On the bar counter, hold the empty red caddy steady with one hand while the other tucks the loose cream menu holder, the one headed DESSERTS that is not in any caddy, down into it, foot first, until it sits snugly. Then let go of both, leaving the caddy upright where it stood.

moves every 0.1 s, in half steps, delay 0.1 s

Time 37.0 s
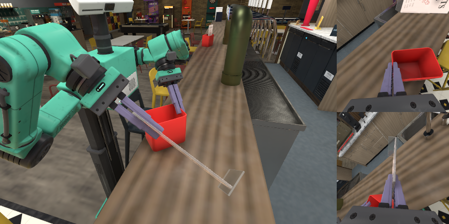C534 R498557316572569487436557448003e412575329 L512578366529573438410500457002e514557468

R503458527537534504500
R502460528537532504500
R502460528535532502500
R503462530535534502500
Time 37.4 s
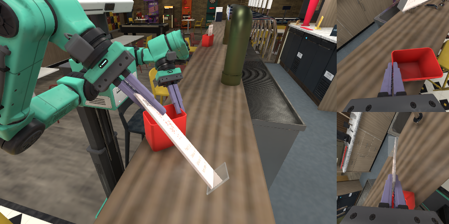C534 R499548321566575490425564482003e413561327 L512578366529573438410500457002e514557468

R502462531537534504500
R502462534537534504500
R502464537535534502500
R500466538535534502500
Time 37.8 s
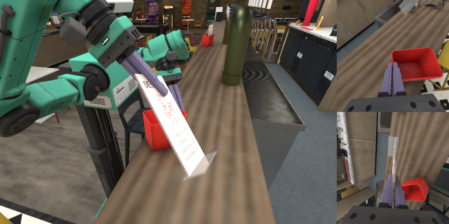C534 R500540328561579495424560523003e415546329 L512578366529573438410500457002e514557468

R500466541537534504500
R500466544535534505500
R499466548535534505500
R499468551537534507500
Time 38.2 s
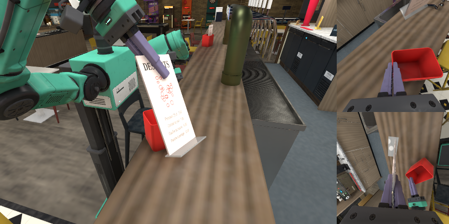C534 R500534336558581501431549553003e417539331 L512578366529573438410500457002e514557468

R497470555537534507500
R497474561535534508500
R497478564534530509500
R497486564534528512500
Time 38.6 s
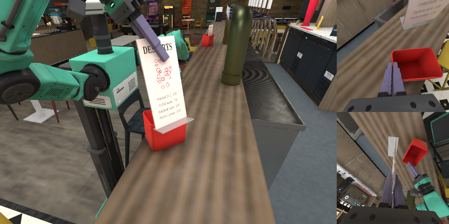C534 R500528347554583509445528579003e419532334 L512578366529573438410500457002e514557468

R497496561531522512500
R497504552527516513500e517494503
R498506538519510512500
R498504524511504506500
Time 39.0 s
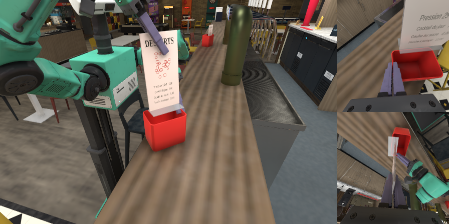C534 R500528359548586519457505590003e421528336 L512578366529573438410500457002e514558468

R497502514506500503500
hold
hold
hold
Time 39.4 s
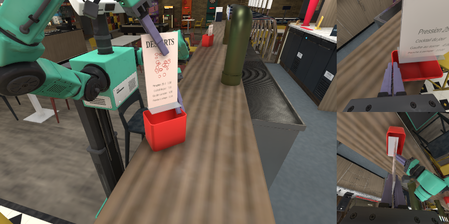C534 R500529360546586522457500590003e422528336 L512578366529573438410500457002e514558468

R498498504
hold
hold
R500498506
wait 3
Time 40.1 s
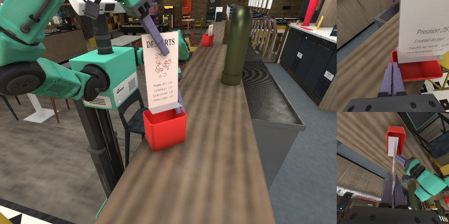C534 R501529361546586522457500590003e422528336 L512578366529573438410500457002e514558468

R496502504
R496510504500502500500
R496524501
R496536501
R494548503
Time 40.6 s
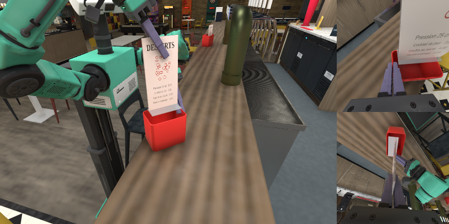C534 R501533361547586522458500591003e421531334 L512578366529573438410500457002e514558468

R496558504
R496564504
R496564507
R494560508
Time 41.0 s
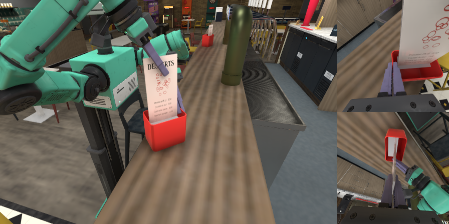C534 R500544361547586521458500591003e419538331 L512578366529573438409500457002e514558468

R494556508
R494550505
R494542505
R494532505
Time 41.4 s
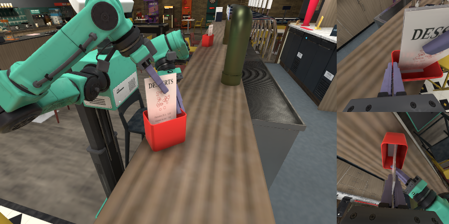C534 R500557361547586522458500591003e417547328 L512578366529573438409500457002e514558468

R497524506
R497514503
R497506503
hold
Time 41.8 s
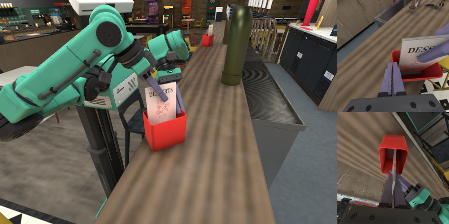C534 R499563362547586522458500591003e416552327 L512578366529573438410500457002e514558468

R498500504
hold
hold
R497498503
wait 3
R498498504500500500529 L498498504497500500510
R498500504
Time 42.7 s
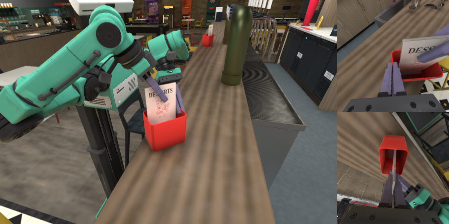C534 R499563362547586522458500591003e416552327 L512578366529573438409500457002e514558468

L500498503500500500500
L500498503
hold
R497498503 L498498504
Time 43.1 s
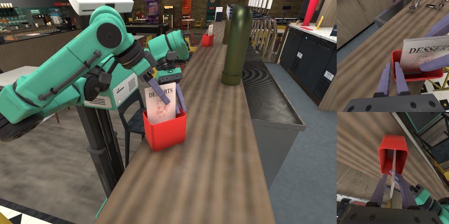C534 R499563362546586522458500591032e416552327 L512578366529573438409500458012e514558468

hold
hold
R497494503 L498496507
R493490501 L495492510
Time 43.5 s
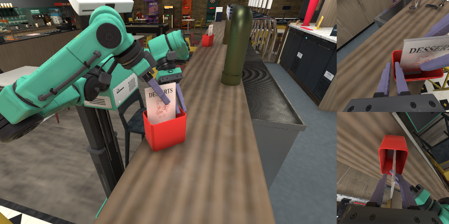C534 R499563362546586522458500591032e416552327 L512578366529573438409500458012e514558469

R486478497 L492480515
R476456492 L486464529
R468436489 L480450540
R462422489 L476438547
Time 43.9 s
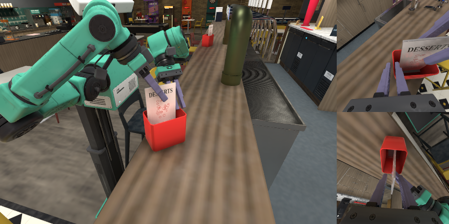C534 R497558360546586522458500591032e415551327 L511574369529573438409500457012e514556471

R461418488 L476434547
R465422489 L479436542
R475436491 L484448532
R485458495 L491466522
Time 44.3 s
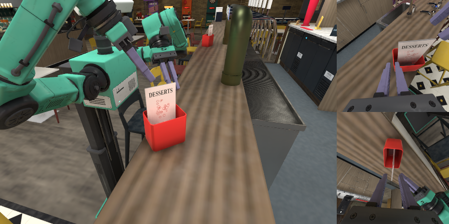C534 R489542357547586522458500591032e415544329 L507561378529573438409500458012e514550475

R493478498 L495482513
R497490500 L497492506
hold
L497498503
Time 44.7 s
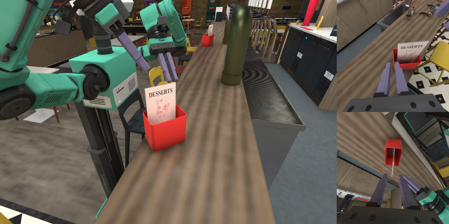C534 R487536356546586522458500591032e415540331 L506556381529573438409500458012e514548475

hold
hold
hold
hold
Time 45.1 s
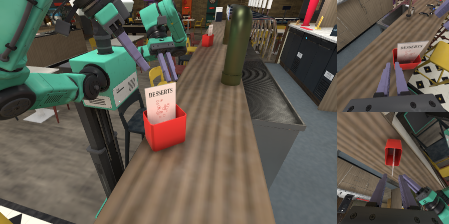C534 R487536356546586522458500591032e415540331 L505556381529573438409500458012e513548475

hold
hold
hold
hold
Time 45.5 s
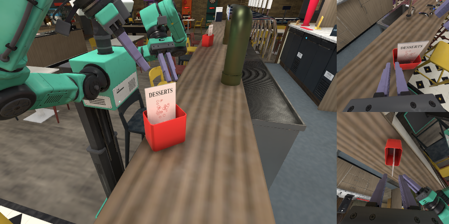C534 R487536356546586522458500591032e415540331 L506556381529573438409500458012e513548475

hold
hold
hold
hold
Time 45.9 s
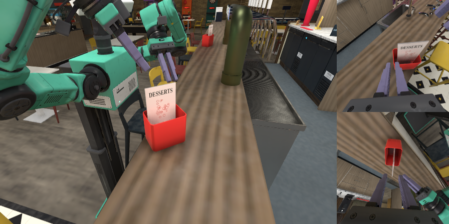C534 R487536356546586522458500591032e415540331 L506556381529573438409500458012e514548475

done
